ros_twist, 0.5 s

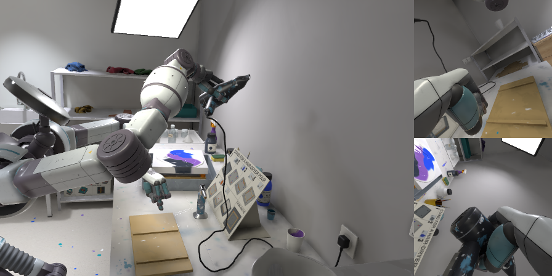R 868 25 1371, 82 -11 -57, 27 94 19, 60, tips 22 16 153, 31 97 154, 7 96 154. L 625 -58 917, 29 -40 -87, -53 69 -49, 0, tips 30 -54 100, 26 -60 154, 9 -54 93. Base. Camera 570 -1263 1560, 18 95 -27, 98 -16 8

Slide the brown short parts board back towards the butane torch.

right_twist: {linear: {x: 0.000, y: 0.000, z: 0.000}, angular: {x: 0.00, y: 0.00, z: 0.00}}
right_gripper: {position: 0.046}
right_thumb: {thumb_x: 0.000, thumb_y: 0.000, thumb_z: 0.000}
right_index: {index_x: 0.000, index_y: 0.000, index_z: 0.000}
right_middle: {middle_x: 0.000, middle_y: 0.000, middle_z: 0.000}
left_twist: {linear: {x: 0.024, y: -0.101, z: -0.127}, angular: {x: 0.00, y: 0.00, z: 0.00}}
left_gripper: {position: 0.000}
left_thumb: {thumb_x: 0.000, thumb_y: 0.000, thumb_z: 0.000}
left_index: {index_x: 0.000, index_y: 0.000, index_z: 0.000}
left_middle: {middle_x: 0.000, middle_y: 0.000, middle_z: 0.000}
cmd_vel: {linear: {x: 0.000, y: 0.000}, angular: {z: 0.000}}
